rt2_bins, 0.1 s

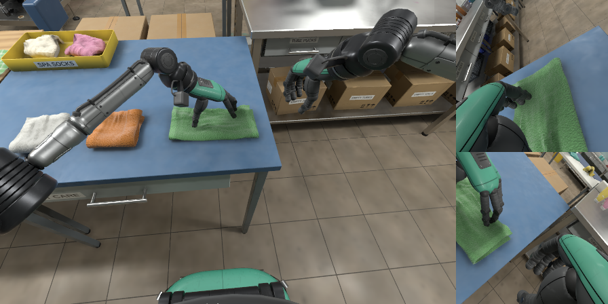R 512 -207 921, 0 0 -100, 94 35 0, 32, tips 15 23 124, 21 70 125, 4 70 125, -13 70 121, -28 72 109. L 562 -6 827, 1 -1 -100, -27 96 -1, 96, tips 15 12 123, 21 -106 124, 4 -107 126, -13 -107 122, -28 -104 102. Base. Head -5 47. Camera 140 -6 1266, 57 -5 -82, -8 -100 1

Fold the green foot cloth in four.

0 128 128 128 128 128 128 171 128 128 128 128 128 128 128 128 128 128 128 128 128 128 128 128 128 126 128 128 128 0 128 128 128 128 128 128 128 128 128 128 128 128 128 128 128 128 128 128 128 128
